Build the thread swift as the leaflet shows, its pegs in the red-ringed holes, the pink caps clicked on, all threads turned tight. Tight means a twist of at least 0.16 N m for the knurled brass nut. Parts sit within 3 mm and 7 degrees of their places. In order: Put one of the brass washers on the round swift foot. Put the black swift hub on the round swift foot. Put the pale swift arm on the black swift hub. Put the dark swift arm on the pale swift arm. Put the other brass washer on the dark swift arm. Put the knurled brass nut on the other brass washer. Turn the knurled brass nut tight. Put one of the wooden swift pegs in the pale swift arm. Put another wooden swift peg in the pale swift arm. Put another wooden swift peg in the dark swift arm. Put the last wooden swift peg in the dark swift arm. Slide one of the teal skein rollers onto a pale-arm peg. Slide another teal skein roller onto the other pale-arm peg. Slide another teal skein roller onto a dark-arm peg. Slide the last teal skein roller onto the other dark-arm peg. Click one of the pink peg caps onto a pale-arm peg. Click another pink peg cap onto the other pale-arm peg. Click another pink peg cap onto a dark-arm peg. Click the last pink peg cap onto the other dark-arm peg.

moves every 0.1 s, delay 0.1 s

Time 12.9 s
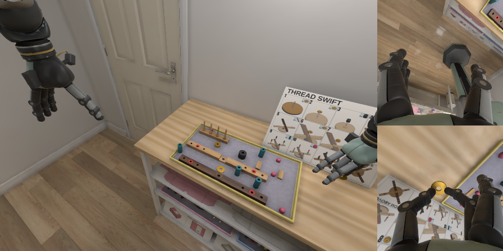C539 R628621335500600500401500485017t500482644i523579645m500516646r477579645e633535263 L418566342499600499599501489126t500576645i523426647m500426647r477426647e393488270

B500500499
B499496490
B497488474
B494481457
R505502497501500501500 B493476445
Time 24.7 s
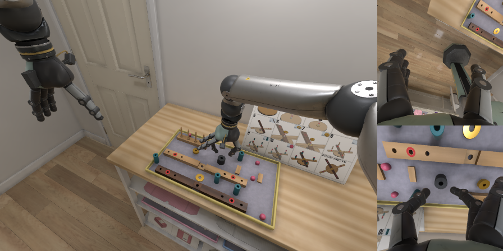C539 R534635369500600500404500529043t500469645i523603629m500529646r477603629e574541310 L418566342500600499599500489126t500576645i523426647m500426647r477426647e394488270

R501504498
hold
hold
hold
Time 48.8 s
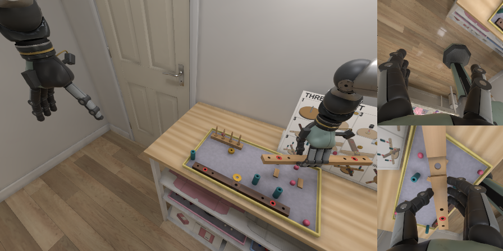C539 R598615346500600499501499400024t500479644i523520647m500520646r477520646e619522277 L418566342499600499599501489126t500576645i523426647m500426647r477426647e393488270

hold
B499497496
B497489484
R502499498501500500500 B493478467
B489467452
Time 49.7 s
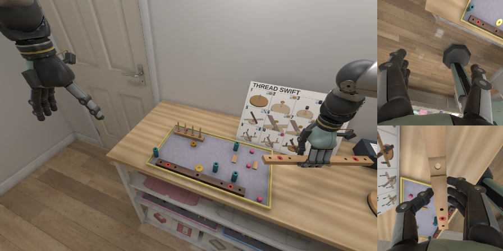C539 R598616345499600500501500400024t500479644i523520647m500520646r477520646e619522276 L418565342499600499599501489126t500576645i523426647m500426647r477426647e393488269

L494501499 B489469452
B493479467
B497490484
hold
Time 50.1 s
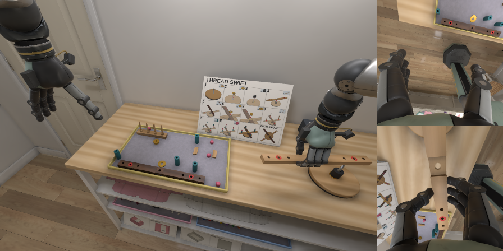C539 R597616346499600500501500400024t500479644i523520647m500520646r477520646e617522278 L417565342499600499599501489126t500576645i523426647m500426647r477426647e391488271

hold
hold
hold
hold
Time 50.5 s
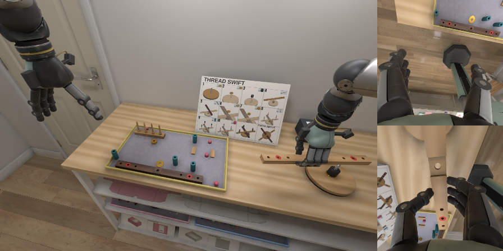C539 R598615346500600500501500400024t500479644i523520647m500520646r477520646e620522276 L418566342500600499599500489126t500576645i523426647m500426647r477426647e394488270

hold
hold
hold
hold
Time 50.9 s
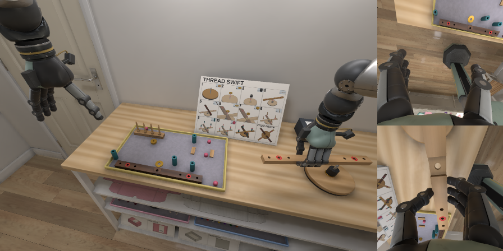C539 R598616346499600500501500400024t500479644i523520647m500520646r477520646e619522277 L418566342499600499599501489126t500576645i523426647m500426647r477426647e393488270

R510500498500495499500
R522502497500490499500
R534503497500485500500
R543504498500480499500
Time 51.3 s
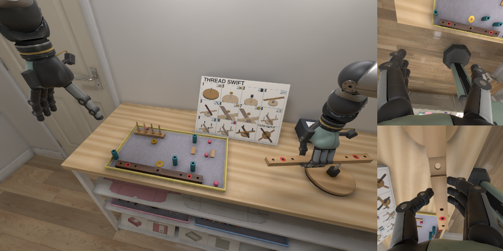C539 R603616346500600500508500400024t500479644i523520647m500520646r477520646e620522276 L418566342499600499599500489126t500576645i523426647m500426647r477426647e394488270

R546505498501479498500e508510496
R544505497500479498500
R538504497500482499500e506512499
R529502498500486499500
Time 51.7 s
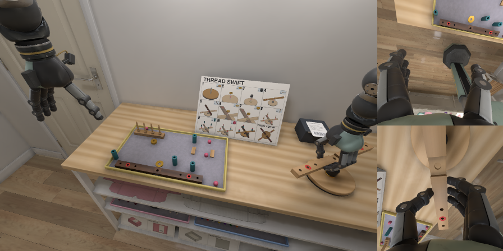C539 R622619345501600500538499408024t500479644i523520647m500520646r477520646e623525273 L418566342499600499599501489126t500576645i523426647m500426647r477426647e393488270

R520501497500490499500
R512500498501493499500
R505499499
hold
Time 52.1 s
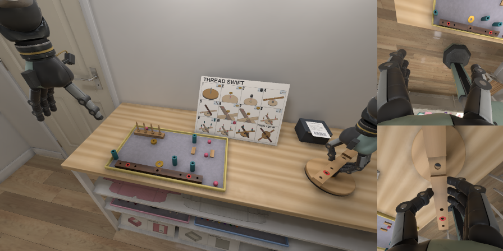C539 R632620345502600500553499415024t500479644i523520647m500520646r477520646e625528272 L418566342499600499599501489126t500576645i523426647m500426647r477426647e393488270

R499499499500500499500
hold
hold
R499504498499500499500
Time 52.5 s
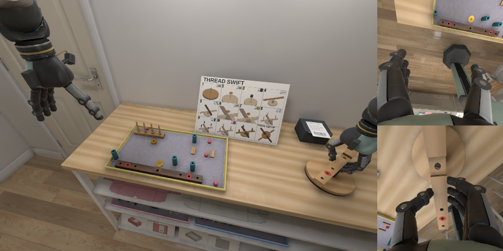C539 R632620345502600500554499416024t500479644i523520647m500520646r477520646e625528272 L418566342499600499599501489126t500576645i523426647m500426647r477426647e393488270

R499510498
R500511499
R500507499
R499503498e500506504
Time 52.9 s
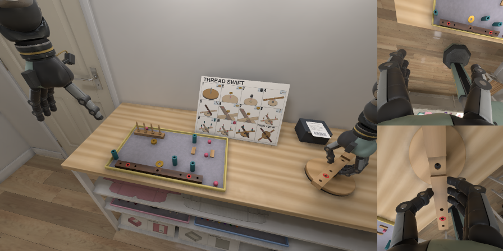C539 R632624344503600499554498416024t500479644i523520647m500520646r477520646e625529274 L418566342499600499599501489126t500576645i523426647m500426647r477426647e393488270

Re500505503
hold
hold
hold
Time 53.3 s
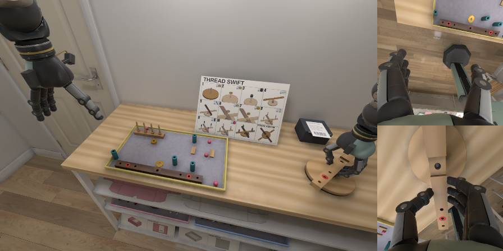C539 R632625344503600499554498416024t500479644i523520647m500520646r477520646e625531273 L418566342499600499599501489126t500576645i523426647m500426647r477426647e393488270

hold
Rt500522491i500485494r500488497
R500498498
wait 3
R499500500500500501500
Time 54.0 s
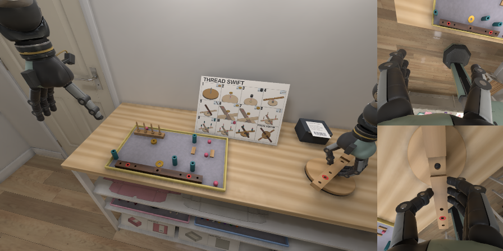C539 R632625344503600499554498416024t500478644i523520646m500520646r477520646e625531273 L418566342499600499599501489126t500576645i523426647m500426647r477426647e393488270

R499502500
R499504500
R499505499
R500506499
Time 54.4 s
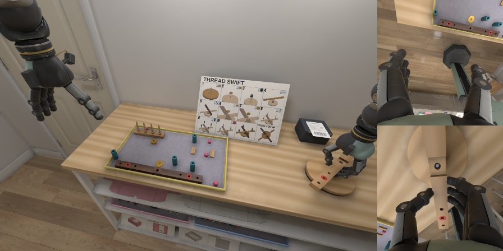C539 R632627344502600499554498416024t500478644i523520646m500520646r477520646e625532274 L418566342499600499599501489126t500576645i523426647m500426647r477426647e393488270

R500506499
R499505499
R499503498
hold
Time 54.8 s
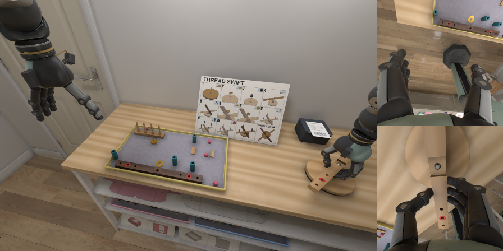C539 R632630344502600499554498416024t500478644i523520646m500520646r477520646e625533274 L418566342499600499599501489126t500576645i523426647m500426647r477426647e393488270

R499499499
hold
R500498499500501500500
R500498499
hold
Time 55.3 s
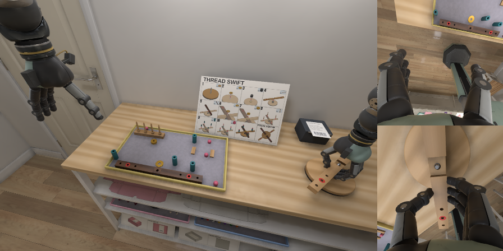C539 R632630344502600499553498415024t500478644i523520646m500520646r477520646e625533274 L418566342499600499599501489126t500576645i523426647m500426647r477426647e393488270

R499500499
R499504499
R499509498
R499509498e502511502
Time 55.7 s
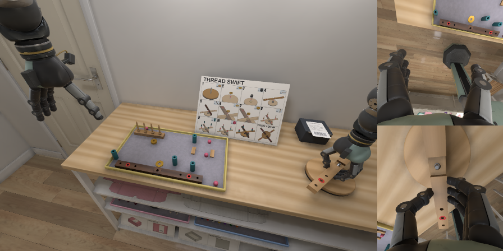C539 R632631344502600499553498415024t500478644i523520646m500520646r477520646e625534275 L418566342499600499599501489126t500576645i523426647m500426647r477426647e393488270

R500506499e502511501
R500502499
hold
hold
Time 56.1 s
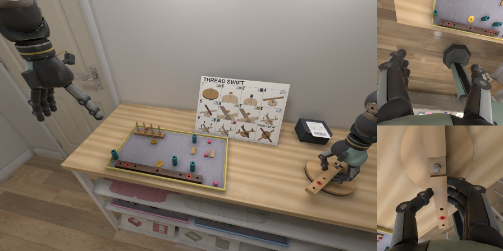C539 R632635344502600499553498415024t500478644i523520646m500520646r477520646e626537275 L418566342499600499599501489126t500576645i523426647m500426647r477426647e393488270

hold
R499500499500500501500t500517494i500489497m500489497r500491498
Rt500506498i500496499m500496499r500497499
R500500499t500499500i500501500m500501500r500501500
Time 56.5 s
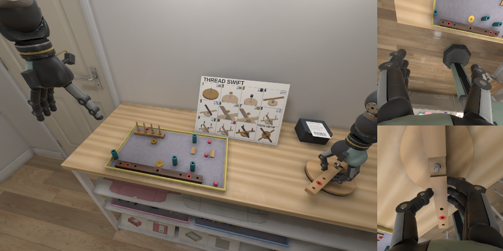C539 R632635344501600499553498415025t500478644i523520646m500520646r477521646e626538275 L418566342499600499599501489126t500576645i523426647m500426647r477426647e393488270

hold
Ri500501500m500501500r500501500
R499498499t500499500i500501500m500501500r500501500
R498488499500501500500t500497500i500503500m500503500r500503500
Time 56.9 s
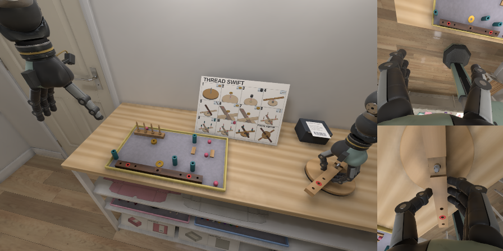C539 R632635344501600499553499415028t500476644i523522646m500522647r477522647e626538275 L418566342499600499599501489126t500576645i523426647m500426647r477426647e393488270

R495477499t500493500i500508500m500508500r500507500
R486475502501504500500t500492500r500507500
R476481504500507500500t500494500
R465490507500510500500
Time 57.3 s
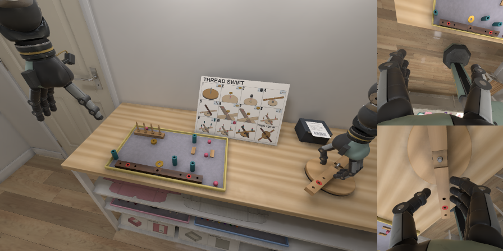C539 R628626345501600500549499413041t500470645i523528647m500529647r477528647e626534274 L418566342499600499599501489126t500576645i523426647m500426647r477426647e393488270

R457498509500512500500
R450501510500514500500
R444502511500516500500
R441502511500516500500e478500525
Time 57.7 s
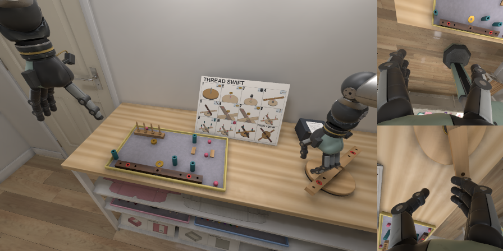C539 R608626350501600499531499405044t500468645i523530647m500530647r477530647e622534279 L418566342499600499599501489126t500576645i523426647m500426647r477426647e393488270

R442502512500516500500e475498525
R441502512501517500500e471496526
R442502512501517500500e468497526
R443501512500517501500e467502526
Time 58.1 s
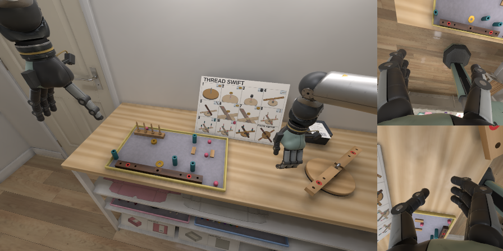C539 R582627355501600500506500400044t500468645i523530647m500530647r477530647e612533289 L418566342499600499599501489126t500576645i523426647m500426647r477426647e393488270

R442502512500517501500e463502526
R442503512500516501500e459498524
R444502511501516500500
R445502511501516500500
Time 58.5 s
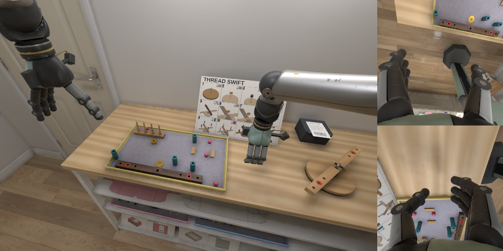C539 R557629361500600499481499402044t500468645i523530647m500530647r477530647e596532300 L418566342499600499599501489126t500576645i523426647m500426647r477426647e394488270

R447502511500515501500
R455502509500513501500e461503513
R465501507501511500500e465499509
R476499504501507500500e475501506
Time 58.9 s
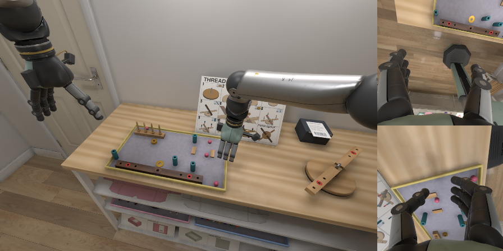C539 R535630365500600499460499408044t500468645i523530647m500530647r477530647e579535307 L418566342499600499599500489126t500576645i523426647m500426647r477426647e394488270

R486500501500504500500e485502503
R495500500500502501500e493503502
hold
R501499499
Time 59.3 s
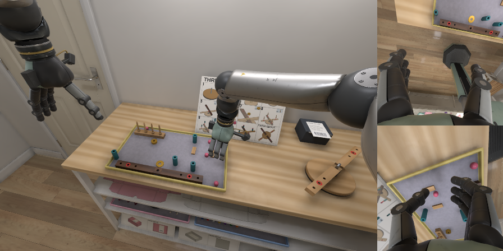C539 R529630367500600500455499411044t500468645i523530647m500530647r477530647e572535309 L418566342500600499599500489126t500576645i523426647m500426647r477426647e394488270

hold
hold
hold
R502499499
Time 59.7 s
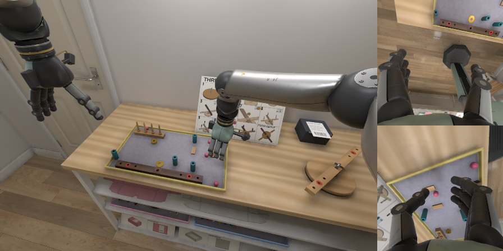C539 R529630367499600500455499411044t500468645i523530647m500530647r477530647e572535309 L418566342500600499599500489126t500576645i523426647m500426647r477426647e394488270

R503499499
hold
hold
hold
B499503504
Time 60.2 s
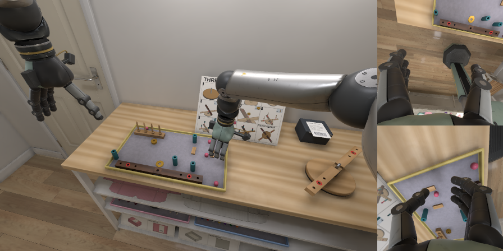C539 R530630367499600500455499411044t500468645i523530647m500530647r477530647e572535309 L418566342500600499599500489126t500576645i523426647m500426647r477426647e394488270

B495513518
B489526536
R495498497 B484536550
B482541558
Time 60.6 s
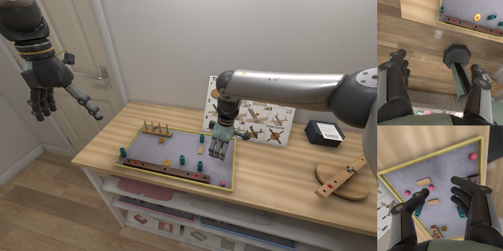C539 R528630367498600499455499411044t500468645i523530647m500530647r477530647e569535308 L417565342498600499599502489126t500576645i523426647m500426647r477426647e390488269

B481542559
B484537551
B488528539
B494514521
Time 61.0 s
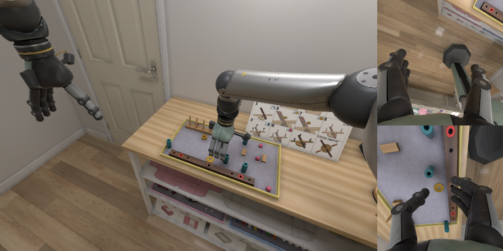C539 R531630367500600500455500411044t500468645i523530647m500530647r477530647e575535309 L418566342500600499599500489126t500576645i523426647m500426647r477426647e396488270

hold
hold
hold
hold
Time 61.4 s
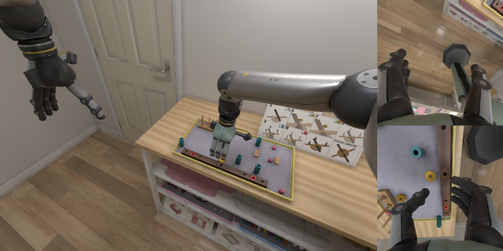C539 R531630367499600500455499411044t500468645i523530647m500530647r477530647e573535309 L419565342499600499599501489126t500576645i523426647m500426647r477426647e394488270

R494497497501500499500
hold
hold
hold
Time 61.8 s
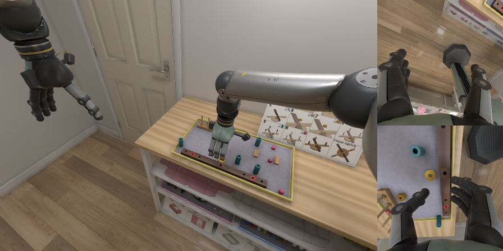C539 R530630367500600500455500411044t500468645i523530647m500530647r477530647e573535309 L418566342500600499599500489126t500576645i523426647m500426647r477426647e394488270

hold
R501501499
R500508497
R501516496
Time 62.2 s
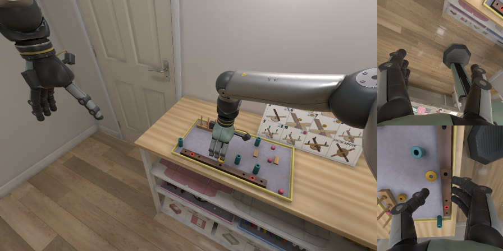C539 R530630367500600500455500411044t500468645i523530647m500530647r477530647e572535309 L418566342499600499599501489126t500576645i523426647m500426647r477426647e393488270

R502517497
R501512498
R501506499
hold
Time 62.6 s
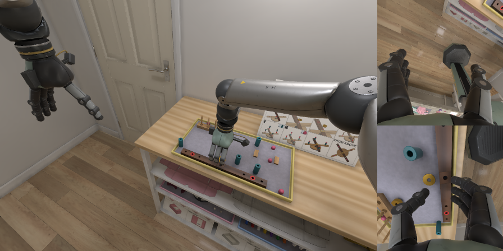C539 R530637366500600500455500411044t500468645i523530647m500530647r477530647e573539310 L418566342500600499599500489126t500576645i523426647m500426647r477426647e394488270

hold
hold
hold
hold
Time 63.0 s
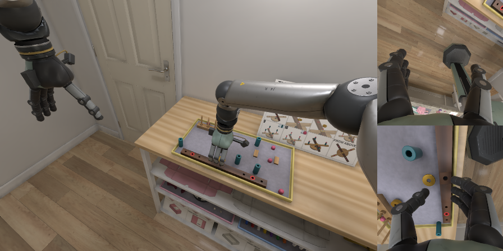C539 R530637366500600500455500411044t500468645i523530647m500530647r477530647e573539310 L418566342500600499599500489126t500576645i523426647m500426647r477426647e394488270

hold
R500499499
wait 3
R501508498
R501517497500501500500
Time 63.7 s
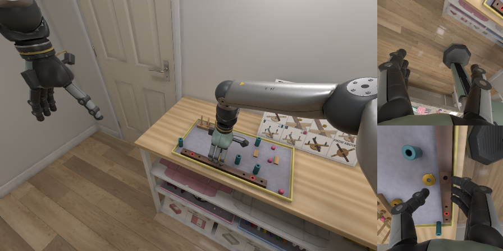C539 R530637366500600500455500411044t500468645i523530647m500530647r477530647e572539310 L418566342500600499599500489126t500576645i523426647m500426647r477426647e394488270

R501517498
R501511500
R503505503
R505501506
